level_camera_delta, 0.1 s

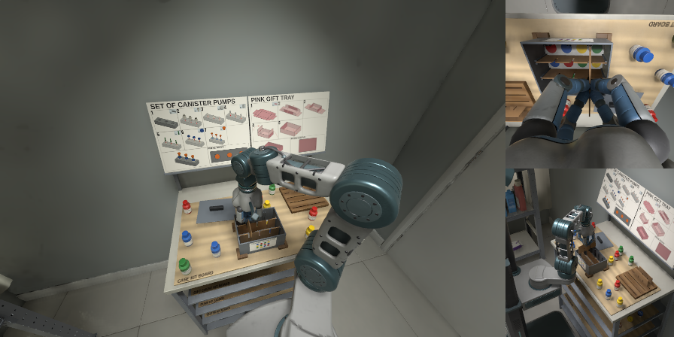R -20 536 411, -2 100 6, -86 -4 51, 4, tips 0 -11 157, 11 0 157, 0 11 156, -12 0 156. Base. Camera 704, 0 60 80, 100 0 0

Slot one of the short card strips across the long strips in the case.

R501506499500500501496t500514491i478498486m501480487r519498488 B500500500
